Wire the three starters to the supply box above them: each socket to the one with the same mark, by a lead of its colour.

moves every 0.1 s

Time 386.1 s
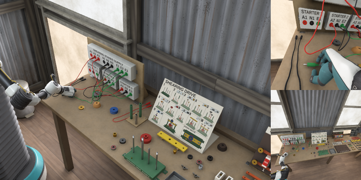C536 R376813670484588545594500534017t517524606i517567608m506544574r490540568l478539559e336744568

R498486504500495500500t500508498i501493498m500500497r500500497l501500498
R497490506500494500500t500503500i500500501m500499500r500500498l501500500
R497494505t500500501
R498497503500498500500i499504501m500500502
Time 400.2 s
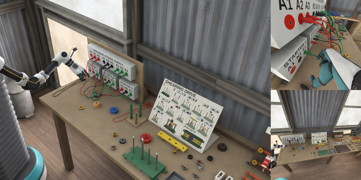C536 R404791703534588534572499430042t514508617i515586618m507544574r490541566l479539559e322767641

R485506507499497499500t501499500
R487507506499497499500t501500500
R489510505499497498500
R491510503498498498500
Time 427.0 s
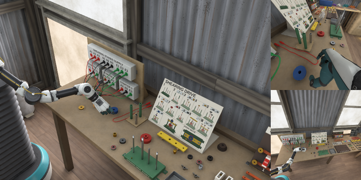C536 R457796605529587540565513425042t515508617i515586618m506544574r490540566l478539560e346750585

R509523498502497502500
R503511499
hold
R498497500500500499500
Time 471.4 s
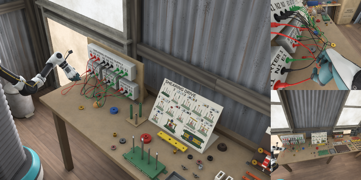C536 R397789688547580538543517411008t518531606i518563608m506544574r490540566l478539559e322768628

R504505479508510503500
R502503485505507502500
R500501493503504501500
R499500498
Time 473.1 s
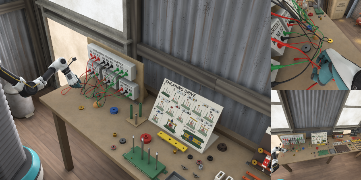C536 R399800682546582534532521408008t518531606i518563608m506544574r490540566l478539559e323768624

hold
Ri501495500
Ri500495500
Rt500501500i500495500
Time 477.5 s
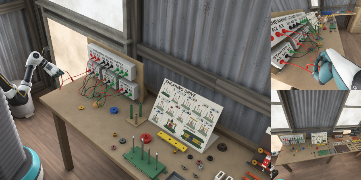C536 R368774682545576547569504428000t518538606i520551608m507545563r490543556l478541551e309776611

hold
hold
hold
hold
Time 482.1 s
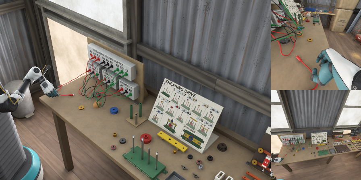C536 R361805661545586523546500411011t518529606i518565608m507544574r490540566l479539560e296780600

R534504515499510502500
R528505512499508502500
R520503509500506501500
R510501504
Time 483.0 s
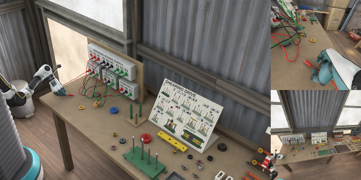C536 R372808666545588518536500407011t518529606i518565608m507544574r490540566l479539560e306778610

R510503502500505500500
R515507503500508499500
R516510503500508499500
R512511503500506500500
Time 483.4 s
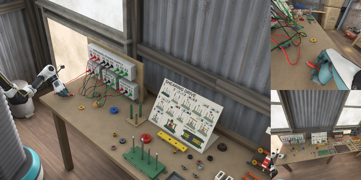C536 R377810666547587514529500404011t518529606i518565608m507544574r490540566l479539560e309777615

R507511502
R503509501
R500504500
R499501500500500500500
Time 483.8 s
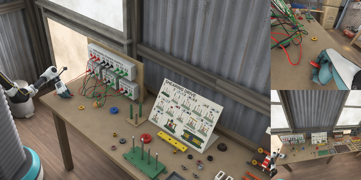C536 R380814667547587512525500403011t518529606i518565608m507544574r490540566l479539560e309776618

Ri499500500
R499501500t500505500i500495500
hold
hold
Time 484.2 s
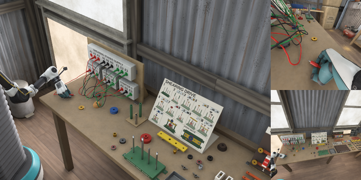C536 R380814667547587512525500403006t518532606i518562607m507544574r490540566l479539560e309776618

Ri500496501
Rt499501501i500496501
Rt499498501i500496501
Rt500502499i501497499r500500499l500500499
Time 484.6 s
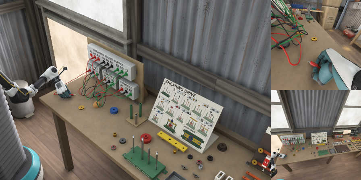C536 R380814667547587512525500403003t518533606i518559608m507544574r490540566l479539560e309776618

Rt500507497i501493496m500500497r500500497l501500497
Rt501511495i502490494
Rm500500497r500500497l501501497
Ri502491496m500500497r500500497l501500497
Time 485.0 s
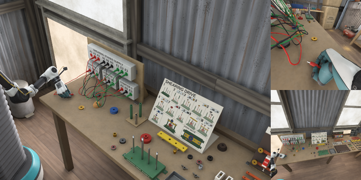C536 R380814667547587512525500403001t518535605i519557607m507544571r490540563l479539557e309776618

Rm500500497r500500497
Rm500500497r500500497l500500498
hold
Rt501509496i501490495m500500497r500501497l500501498
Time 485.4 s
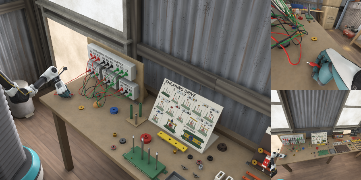C536 R380814667547587512525500403000t518535605i520557607m507544568r490540560l479539554e309776618

R499499500
R499491501500497499500
R500481503500494498500m500501497r499501498l500501499
R501470506501491496500t501508497i501492496l500501499
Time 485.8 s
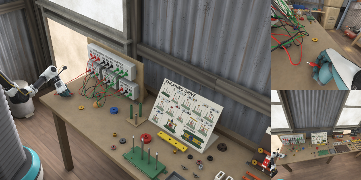C536 R380813667547587513527500404000t518535605i519557608m507544565r490541558l479540552e310776617

R501463508501488495500t500505498i500495497l500501499
R502459512500485494500t500503499i500495498r500502499l500501499
R503457515500484494500
R504455518500483494500t501504498
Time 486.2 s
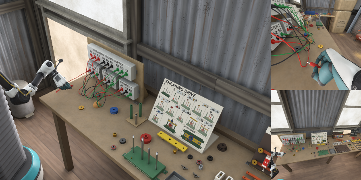C536 R381796672550583524546498411002t517534606i518557608m507545563r490543556l478542551e312775613

R504454519500483494500
R506454519499484494500
R509453520497485494500
R513452522495488494500
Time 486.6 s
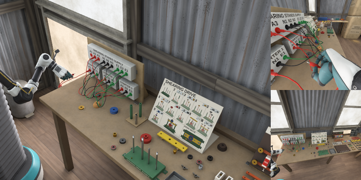C536 R384777680550580534565492425002t517534606i518557608m507545563r490543556l478542551e318771613

R517453524494491495500
R522457526491495497500
R527463529489498500500
R531474530487502502500t501505498i501495497
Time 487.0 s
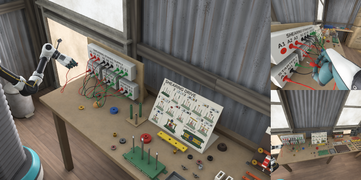C536 R393761691550582529571481432002t517534606i518557608m507545563r490543556l478542551e323766630

R533483529487505504500t501506497i501494497
R530491528490505504500t501507496i501493496
R526495526494503502500t501508496i502492496
R521499521t501509496i502491495
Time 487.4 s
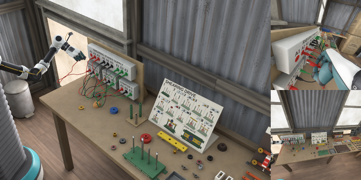C536 R406757702547587514568474432001t517535606i518557608m507545563r490543556l478542551e324755652

R516500517t501510496
R508500509
R502499503t502508496i501492496
Rt501505498i500495498
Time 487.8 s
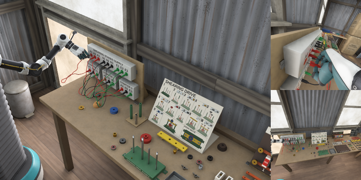C536 R411757706547587513568474432001t517535606i519557608m507545563r490543556l478542551e324751658

Rt501504498i500496498
hold
hold
R499498499
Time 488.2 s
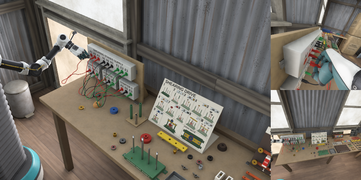C536 R411757706547587514568474432002t517535606i518557608m507545563r490543556l478542551e324751658

R499498498
hold
hold
R499497499
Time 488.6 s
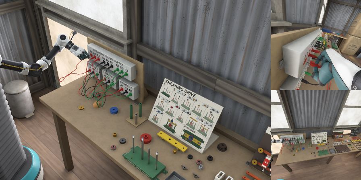C536 R411757706547587514568474432002t517535606i518557608m507545563r490543556l478542551e324751658

hold
hold
hold
hold
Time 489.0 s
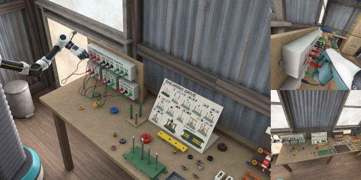C536 R411757706547587514568474432002t517535606i518557608m507545563r490543556l478542551e324751658

hold
R499497500
R500496502501500499500
hold
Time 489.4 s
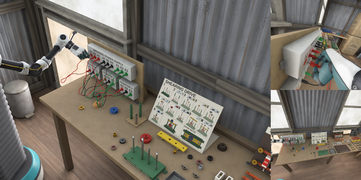C536 R411757707548587514568474431002t517535606i518557608m507545563r490543556l478542551e324751658

R500498502
R500498501
R501498502
R501498502
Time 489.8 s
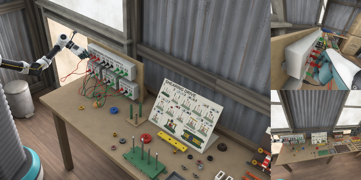C536 R412757708548587514568474431002t517535606i518557608m507545563r490543556l478542551e324750659

R501498502
hold
hold
Rt501505498i501494497
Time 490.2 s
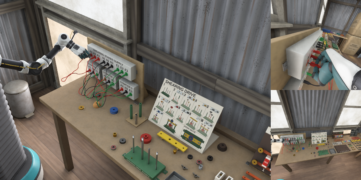C536 R413757708548587514568474431002t517535606i518557608m507545563r490543556l478542551e324749660

Rt501507497i501493496
Rt502508497
R499498500t502512494i502488493m500500501r500500501l500500501
R500498501t504518489i504483488
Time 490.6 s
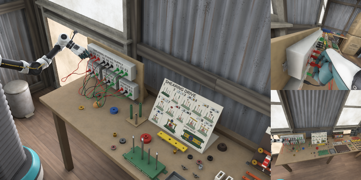C536 R413757708548587514568474431001t517535606i518557608m507545563r490543556l478542551e324749660

R501498502t503519489i504482488
R501498504m500500499r500500499
R501498505t504519489l500500499
R501498505
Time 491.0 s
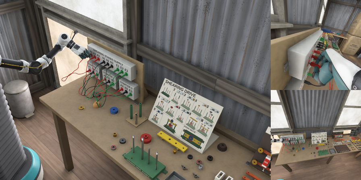C536 R413757709548587514568474431000t516536606i518557608m507545563r490543556l478542552e324748661

R501498504
hold
hold
hold
R500499505t505523485i505478484
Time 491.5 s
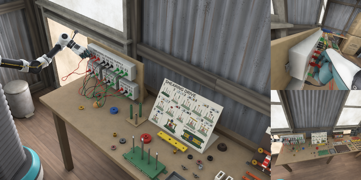C536 R414757709548587514567474431000t516536606i518557608m507545563r490543556l478542551e324747662

R501499506t505524484i505477483
R501499508
R502499508i506476482
R502499509
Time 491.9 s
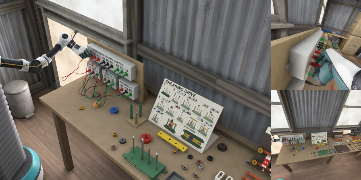C536 R414757710548587514567474431000t515537605i518558608m507545563r490543556l478542551e324746663

R502498510
R501498508
hold
hold
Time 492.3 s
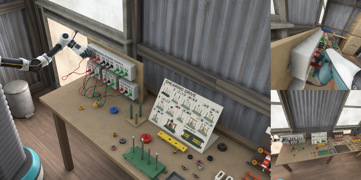C536 R414757711548587514567474431000t515537605i518558608m507545563r490543556l478542551e324745664

R499498503t505521485i505477483
R498498499t505517489i505481487
R497498498t504515491i504483489
Rt503511494i503487493
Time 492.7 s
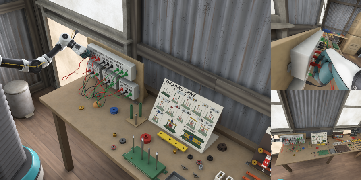C536 R414757710548586514568474431000t516537606i518558608m507545563r490543556l478542551e324747662

Rt500504498i501495498
R497498499t499499500i500501500
R493497495t499497500i500503500
R487495489t500495501i500504499
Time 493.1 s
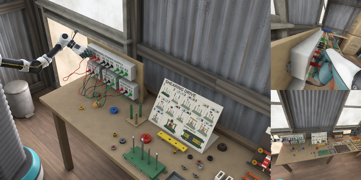C536 R414757710548587514568474431003t516535606i518560609m507545563r490543556l478542551e324748661

R484493484t501494500i500504499m500499505r500500503l501498504
R483492483501499500500t501495500i499506499m500498507r500499504l500499503
R481492485502498500500t500487500i498515499m500498507r500498507l501498506
R479491486504497499500t497482507i497519506m500500506l500500503
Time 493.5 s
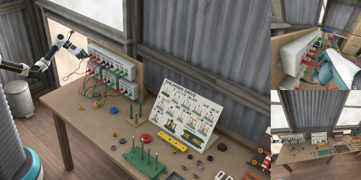C536 R407754704548586516569475432014t516527606i517568608m507543569r490541560l478540555e324754654

R478490488505496499500t498484507m500501505r500501503l500500503
R477489488506496499500i499507505r500500502l500500502
R476489489507495500500r500500502
R476488489507495499500r500499503
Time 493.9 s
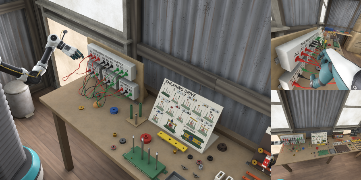C536 R398751700548584526573480434037t514511613i515583614m507544574r490541564l478540558e324760645

R476488489507495499500t501500500r500499501l501500501
R476489489507495499500r500499501
R476489489507495499500
R476489489507495499500l500499501
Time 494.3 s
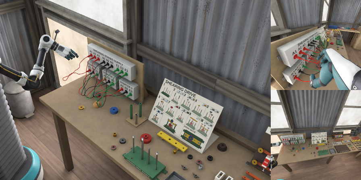C536 R389747696547580538577485438037t515511613i515583614m507544574r490540566l479540559e325764635

R476489490507495499500
R477489490507495500500
R479490491506495500500
R482491492505496499500
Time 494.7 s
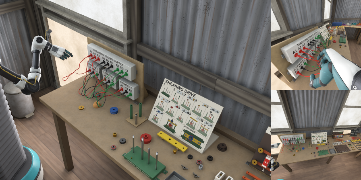C536 R380743692544575549581490442037t515511613i515583614m507544574r490540566l478539560e326765626

R488494496
R495497499501499500500
hold
hold
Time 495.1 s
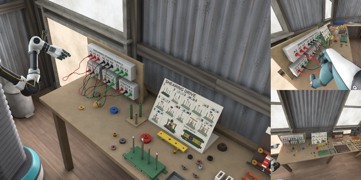C536 R377742691543574552582491444037t515511613i515583614m507544574r490540566l478539560e327765624

hold
hold
R498498500
R498498501
hold
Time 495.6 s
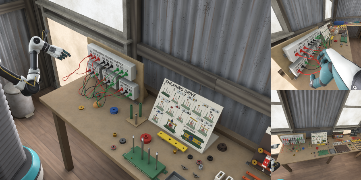C536 R377742691543574552582491444037t515511613i515583614m507544574r490540566l478539560e327765624

hold
hold
hold
hold
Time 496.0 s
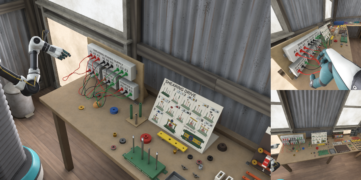C536 R377742691543574552582491444037t515511613i515583614m507544574r490540566l478539560e327765624

hold
hold
hold
hold
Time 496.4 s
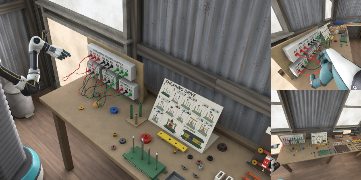C536 R377742691543574552582491444037t515511613i515583614m507544574r490540566l478539560e327765624

done
